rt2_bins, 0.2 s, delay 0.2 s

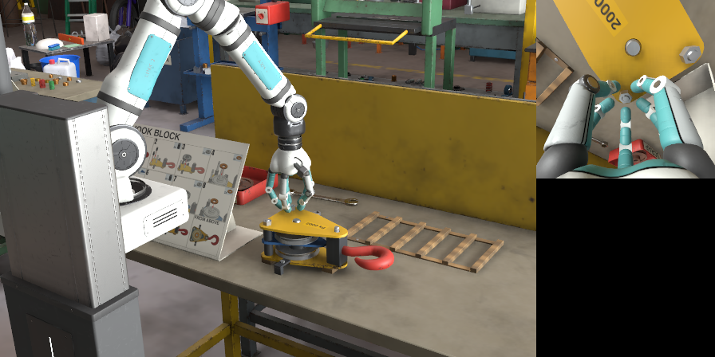R 486 -155 117, -1 0 -100, 4 100 0, 36, tips 0 -26 146, 25 -8 146, 15 21 147, -15 21 146, -25 -9 146. Base. Camera -907 -1144 833, 74 57 -35, 59 -80 -4

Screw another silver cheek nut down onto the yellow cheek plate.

0 128 128 128 128 129 208 196 128 128 128 128 128 128 128 128 128 128 128 128 128 128 128 128 128 128
